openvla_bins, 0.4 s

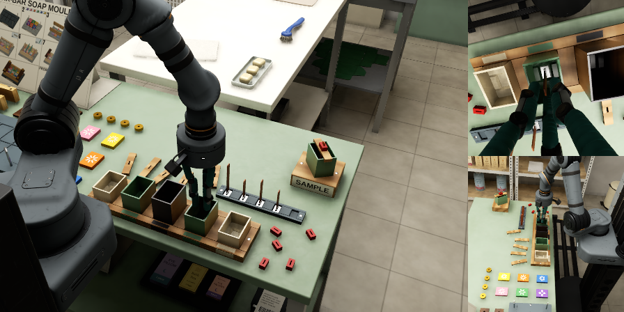R -71 103 1073, -2 77 63, -99 5 -10, 18. Base. Camera 847, 3 -77 -63

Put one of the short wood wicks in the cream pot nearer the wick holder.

133 109 114 128 128 128 36 128 128 128
